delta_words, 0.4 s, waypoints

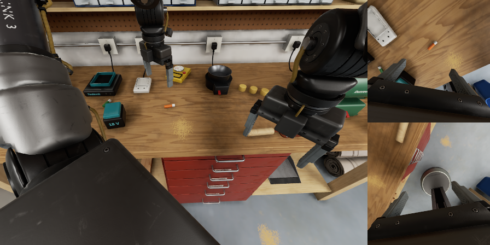R 197 280 194, 0 100 0, 74 0 -68, 110. L -94 308 518, 0 100 0, 74 0 -68, 110. Camera 471, 0 73 68, 100 0 0

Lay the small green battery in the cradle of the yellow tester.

R down 36 L down 36
